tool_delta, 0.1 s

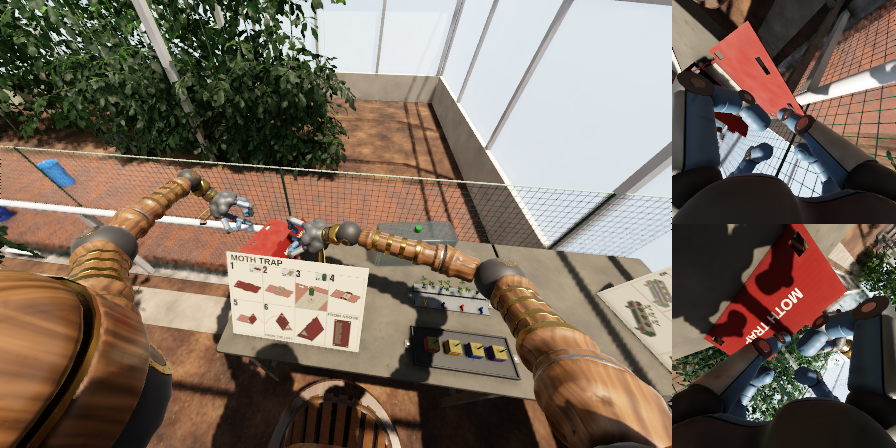R -166 713 570, -75 55 37, -49 -83 25, 15, tips 0 0 178, 34 0 132, 0 34 132, -34 0 132. L -392 747 686, 61 79 -7, -78 62 9, 15, tips 0 0 179, 35 0 132, 0 -35 132, -34 0 132. Base. Camera 1631, 0 74 67, 100 0 0

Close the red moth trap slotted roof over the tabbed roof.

R500500501500500500501t500500500i500500500m500500500r500500500 L501503506500500500499t500500500i500500500m500500500r500500500
